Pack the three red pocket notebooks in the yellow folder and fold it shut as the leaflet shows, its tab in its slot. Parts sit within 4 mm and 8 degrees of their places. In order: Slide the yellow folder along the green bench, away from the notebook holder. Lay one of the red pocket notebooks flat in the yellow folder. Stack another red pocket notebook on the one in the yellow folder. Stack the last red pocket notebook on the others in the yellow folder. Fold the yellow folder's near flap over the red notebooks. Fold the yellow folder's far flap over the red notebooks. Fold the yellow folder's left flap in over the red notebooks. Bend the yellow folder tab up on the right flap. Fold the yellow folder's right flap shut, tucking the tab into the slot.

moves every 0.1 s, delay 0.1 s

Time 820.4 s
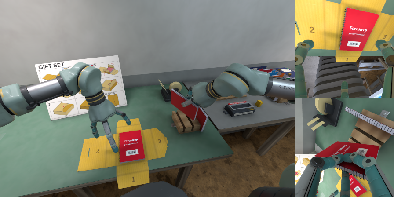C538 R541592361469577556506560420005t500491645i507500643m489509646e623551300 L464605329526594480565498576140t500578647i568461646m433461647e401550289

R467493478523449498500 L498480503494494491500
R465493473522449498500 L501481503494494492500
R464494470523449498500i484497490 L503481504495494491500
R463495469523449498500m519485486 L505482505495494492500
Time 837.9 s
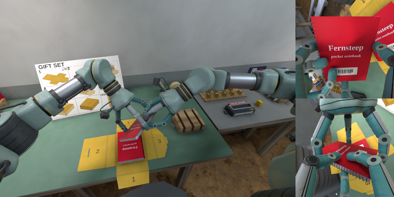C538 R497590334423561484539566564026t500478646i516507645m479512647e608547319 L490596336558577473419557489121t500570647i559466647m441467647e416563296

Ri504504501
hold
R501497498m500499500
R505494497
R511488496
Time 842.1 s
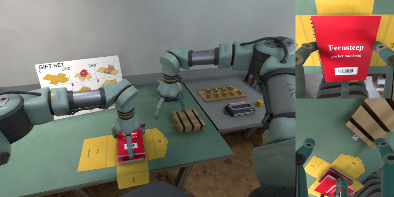C538 R521606368500600500535500406142t500421647i569540648m431540648e581532334 L479621332500600496577503564121t500571647i559467647m442467647e420550297

Rm499501499
Rt500500499
Rt500511500i493496500m507496500 L499500498
Rt500513500i490494500m510494500 L499502498i488509502m511508501
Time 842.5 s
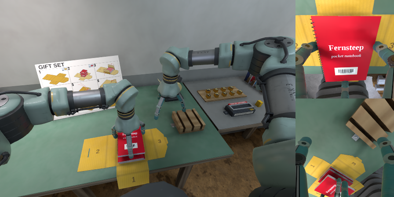C538 R521606368500600500535500406142t500418646i571541647m429541647e581532334 L479621332500600496577503564121t500571647i559467647m442467647e420550297

Rt500512500i491495499m510494500 L499507498
Rt500508500i492496499m509495499 L499511498
Rt500506500i492495499m509495499 L499514498
Rt500505500i491494500m510495500 L499515498500499500500
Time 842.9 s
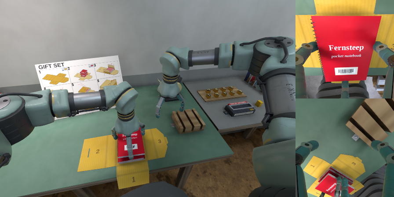C538 R521606368500600500535500406119t500432647i559534647m442533647e581532334 L479623332500600496577503564121t500571647i559467647m442468647e420551297

Rt500505500i490494500m510494500 L499513498
Rt500507500i490494500m511494500 L499509499
Rt500508500i490494500m510494500 L499505499t500495501i494505501m505503501
Rt500508500i490494500m510494499 Lt500499500i500500501m500500501
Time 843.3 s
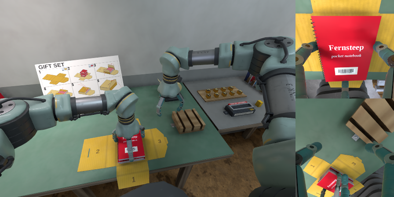C538 R521606368500600500535500406096t500440647i547527647m454526647e581532334 L479627332500600495576503564121t500571647i559467647m441468647e420554297

Rt500508500i489494496m510494494 L500501498t500501500i501499500m499499500
Rt500508500i489494492m510494491 Lt500503500i502499500m498499500
Rt500508500i489494488m510494488 Lt500504500i503499500m497499500
Rt500510496i496498494m504498494 Lt500507500i507496500m494496500
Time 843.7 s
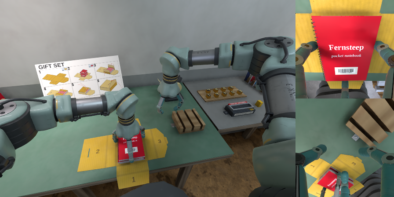C538 R521606368500600500535500406069t500450647i534519641m467519640e581532334 L479628332500600495576503565127t500574647i561465647m440466648e420555297

Rt500512492i497498494m504498494 Lt500504500m494496500
Rt500512489i498499496 Lm496496499
Rt500510491i499500500m501500500 L499498499t500499500m498498499
Rt500507499i495497498m505497498
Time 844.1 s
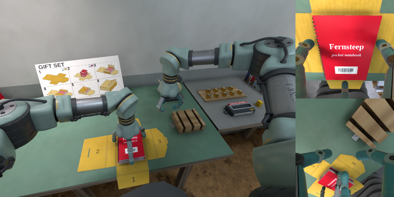C538 R521606368500600500535500406051t500464638i528516634m472516633e581532334 L479628332500600495576503565140t500579647i568462647m433462647e420555297

Rt500497503i499500499m500500499
Rt500499499m500500499
Rt500501496i499500499m500500499 L499495498
Rt500503495i501500500m499501501 L499489498
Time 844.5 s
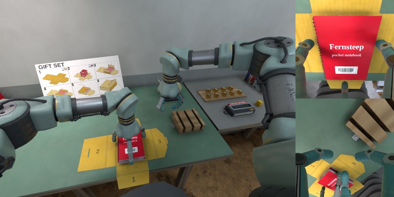C538 R521606368500600500535500406048t500466637i527516633m473516632e581532334 L479628332500600495576503564140t500578647i568462647m433461647e420555297

Rt500502497i501500500 L500483496501496499500t500491500i493503499m507504500
L501477492502490499500t500487500i490505499m511506500
Rt500500499m499500500 L502476486503481498500i491505499m510506500
L502477481505471497500t500493500i490505500m510505500
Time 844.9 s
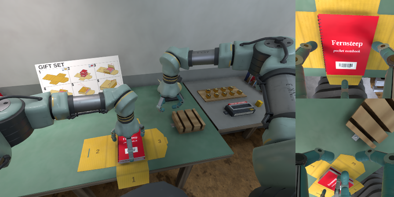C538 R521606368500600500535500406047t500468633i527516633m473516633e581532334 L479623331501600496573502568122t500568647i560465647m441466647e419553297

L503481476505464497500t500496500i489506500m510506500
L503485473506459496500t500496500i489506500m510506500
R496499496499502500500 L504488471506457496500t500495500i490506500m510506500e483512494
R490501492497504499500e496503502 L504490471507455496500t500493500i490506500m510506500e486515494
